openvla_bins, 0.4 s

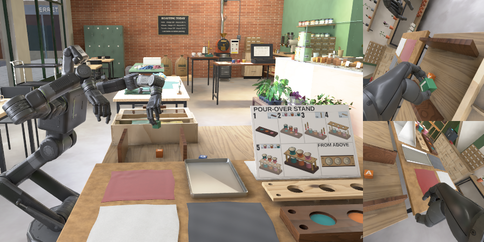R -350 -6 1409, 0 96 27, 77 17 -62, 26, tips 16 18 124, 15 75 125, 6 44 74, -10 40 66, -22 39 60. L -135 2 1663, 26 95 19, 35 -28 90, 29, tips 15 -24 124, 24 -68 125, 6 -68 125, -10 -43 56, -22 -42 50. Base. Camera 1391, 0 -97 -26

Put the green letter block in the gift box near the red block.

128 128 128 128 128 128 70 128 128 128 128 128 128 128 128 128 128 128 128 128 128 128 114 119 138 127 82 116 39 128 128 128 128 128 128 128 128 128 128 128 128 128 128 128 128 128 128
